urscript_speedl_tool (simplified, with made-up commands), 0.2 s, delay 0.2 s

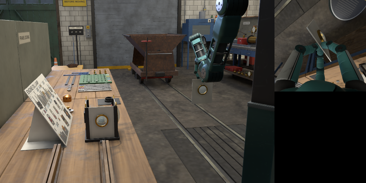R 378 310 1576, 0 100 0, -79 0 -61, 0, tips 0 -6 151, 9 5 152, -5 3 151. Base. Camera 517, 0 23 97, 100 1 0

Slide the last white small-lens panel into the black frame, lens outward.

speedl(in_tool([-0.002, 0.003, -0.001, 0.00, 0.00, 0.00]), a=5)
rq_move(190)
set_thumb([0.000, 0.000, 0.000])
set_index([0.000, 0.000, 0.000])
set_middle([0.000, 0.000, 0.000])
set_base([0.000, 0.000, -0.34])
